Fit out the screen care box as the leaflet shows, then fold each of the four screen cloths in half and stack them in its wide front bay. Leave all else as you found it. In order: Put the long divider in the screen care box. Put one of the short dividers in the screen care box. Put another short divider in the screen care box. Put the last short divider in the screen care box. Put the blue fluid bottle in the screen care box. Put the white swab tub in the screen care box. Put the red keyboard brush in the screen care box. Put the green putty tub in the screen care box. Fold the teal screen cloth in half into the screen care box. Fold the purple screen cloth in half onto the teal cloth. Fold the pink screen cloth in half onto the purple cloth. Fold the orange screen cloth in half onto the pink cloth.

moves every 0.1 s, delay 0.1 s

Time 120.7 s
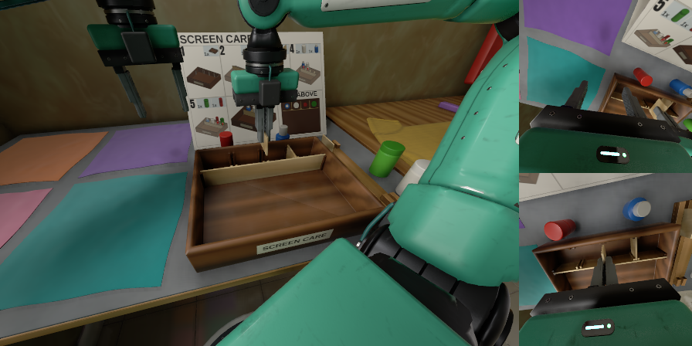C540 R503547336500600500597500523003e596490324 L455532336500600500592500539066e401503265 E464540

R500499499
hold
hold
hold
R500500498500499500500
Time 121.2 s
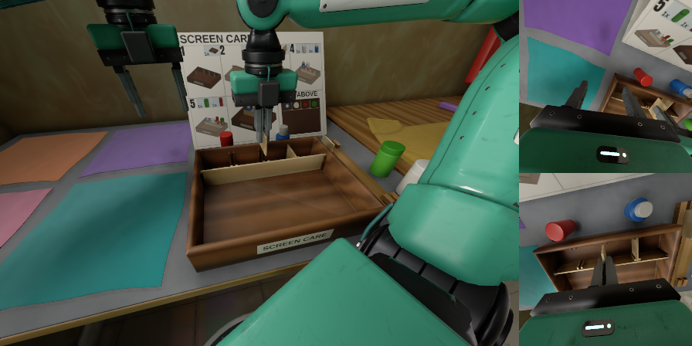C540 R503547336500600500597500523003e595490325 L455532336500600500592500539066e401503265 E464540

R501501498
R501502498
R500503498
R500504498
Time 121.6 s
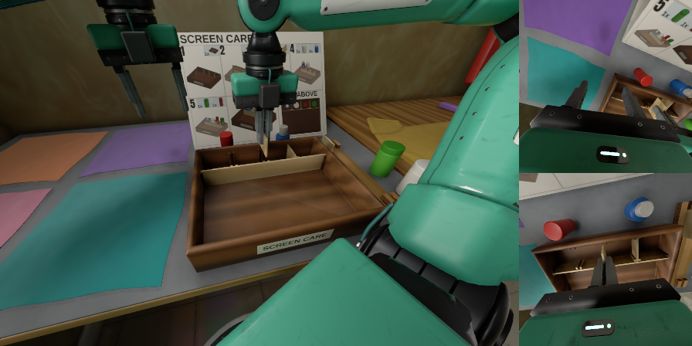C540 R503549336500600500597500524003e595491325 L455532336500600500592500539066e401503265 E464540

R500504499
R500503499
R500502499
R499502499
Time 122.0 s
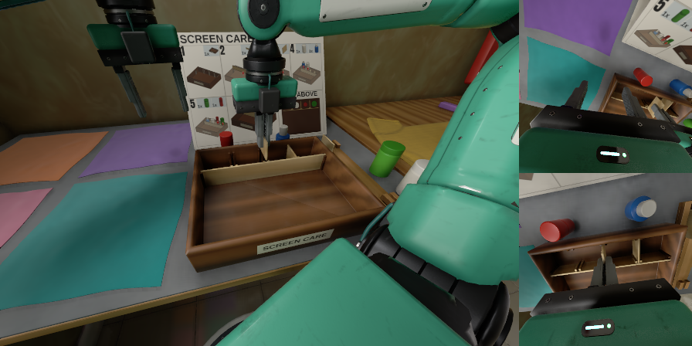C540 R504550336500600500597500524003e595491326 L455532336500600500592500539066e401503265 E464540

R499503499
R500503499
R500503499
hold
hold
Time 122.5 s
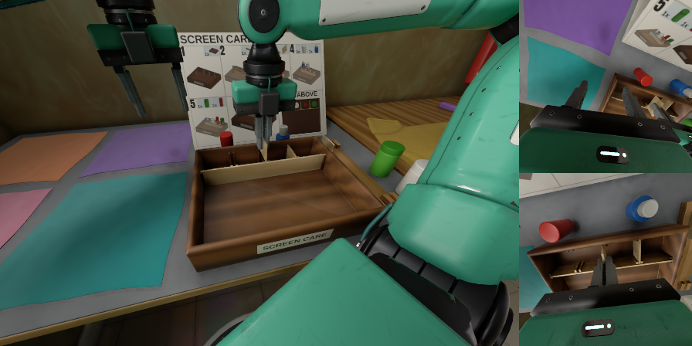C540 R503551336500600500597500524003e595491326 L455532336500600500592500539066e401503266 E464540

R500501499
R500499499
R500498499500499500500
R500498499500498500500
hold
R500499498
